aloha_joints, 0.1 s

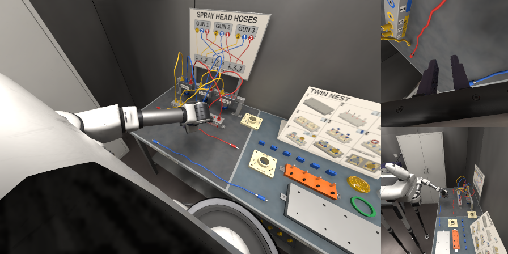R joints -98 107 96 133 119 80 -3, 600 310 116, 28 54 -79, -52 -61 -60, 22. Torso joints 665. Base. Camera 236 42 595, 56 36 -75, 53 -85 0
[-1.717, 1.869, 1.680, 2.317, 2.081, 1.394, -0.056, 0.20, 0.665, 0.000, 0.000, 0.000]

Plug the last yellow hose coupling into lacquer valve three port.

[-1.720, 1.873, 1.717, 2.198, 2.044, 1.329, 0.199, 0.20, 0.666, 0.000, 0.000, 0.000]
